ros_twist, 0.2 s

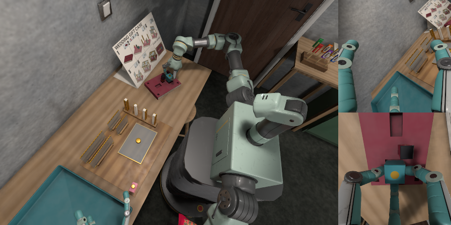R 398 -475 71, 8 10 -99, 39 -92 -6, 33, tips 0 -28 146, 25 14 146, -14 8 146. L 458 337 322, 68 -73 -7, -73 -68 -10, 142, tips 0 82 147, 71 -41 147, -71 -41 147. Camera 332 302 928, 1 -50 -86, -96 -24 13

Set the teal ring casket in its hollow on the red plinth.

right_twist: {linear: {x: -0.004, y: 0.003, z: -0.017}, angular: {x: 0.08, y: -0.02, z: 0.04}}
right_gripper: {position: 0.018}
right_thumb: {thumb_x: 0.000, thumb_y: 0.000, thumb_z: 0.000}
right_index: {index_x: 0.000, index_y: 0.000, index_z: 0.000}
right_middle: {middle_x: 0.000, middle_y: 0.000, middle_z: 0.000}
left_twist: {linear: {x: 0.000, y: 0.000, z: 0.000}, angular: {x: 0.00, y: 0.00, z: 0.00}}
left_gripper: {position: 0.142}
left_thumb: {thumb_x: 0.000, thumb_y: 0.000, thumb_z: 0.000}
left_index: {index_x: 0.000, index_y: 0.000, index_z: 0.000}
left_middle: {middle_x: 0.000, middle_y: 0.000, middle_z: 0.000}
